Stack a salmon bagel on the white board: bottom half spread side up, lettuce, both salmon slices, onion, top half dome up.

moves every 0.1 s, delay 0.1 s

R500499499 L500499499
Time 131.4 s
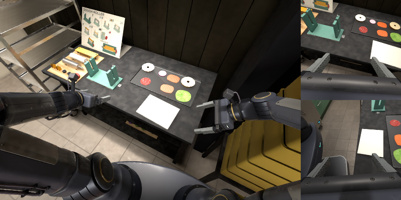C554 R549633320428567517528506596110e591540253 L439635354526567570594497467110e430535265

B502503498
B505511493
B511523486
B517534479
B523544473
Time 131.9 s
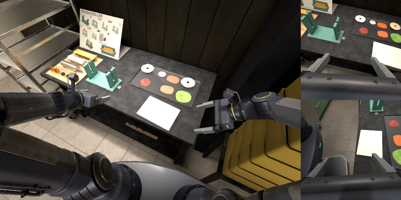C554 R548633321428567517528506596110e591540254 L438634355526567570594497467110e431535264

B527551468
B529556465
B531560463
B531560463
B530557464
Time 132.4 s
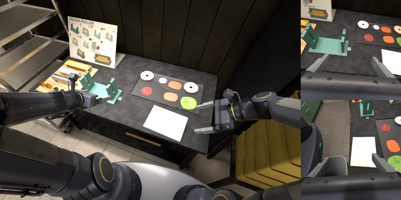C554 R549633320428567517528506596110e593540252 L439635354526567569594497467110e433535262

R501500499 B528553466
B525547470
B520540475
B515530481
B509518489
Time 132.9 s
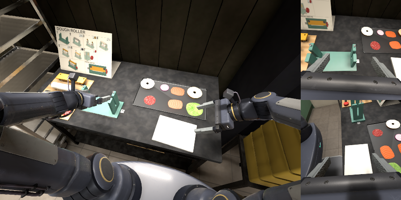C554 R549633320428567517528506596110e593540252 L439635354526567569594497467110e432535262

hold
hold
hold
hold
hold
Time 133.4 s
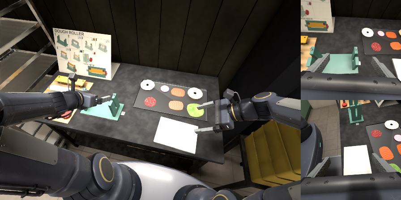C554 R549633320428567517528506596110e590540253 L438635354526567570594497467110e430535265

R496502506499501497495 L503500504500500500460
R493506513498503494500 L507501508500500501460
R487511524496506491500 L511502515500500501460
R482515534495508488500 L514503520499500501500
R478518541495510487500 L517505526499500502464
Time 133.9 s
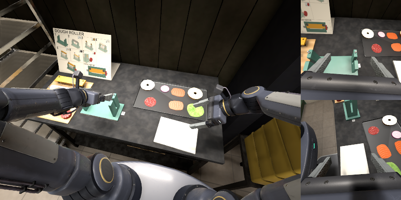C554 R545636328435574518534507594105e590540258 L442635359526567569594498467098e429535268

R476519545496511487500 L520505530499500502500
R475519546496512489500 L522505531499500502500
R476518545497511491500 L522505531499500502500
R475518545499511493500 L522505530499500503500
R475518546501512495500 L523506529498500503500
